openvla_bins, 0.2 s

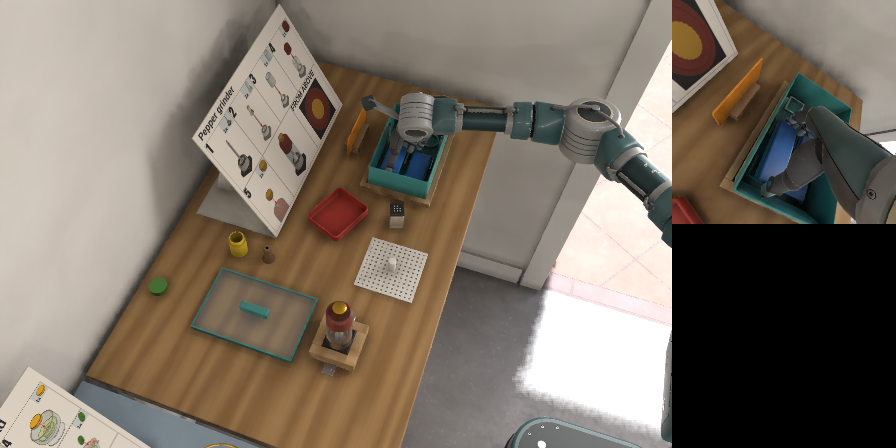R 134 -151 1517, -22 68 70, 31 -63 71, 96, tips 15 -12 123, 21 104 125, 5 103 125, -12 98 122, -28 98 106. Base. Camera 1205, 0 -57 -82

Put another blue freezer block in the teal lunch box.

131 129 128 128 130 127 227 128 128 128 129 127 128 128 127 129 128 128 128 128 128 128 128 128 128
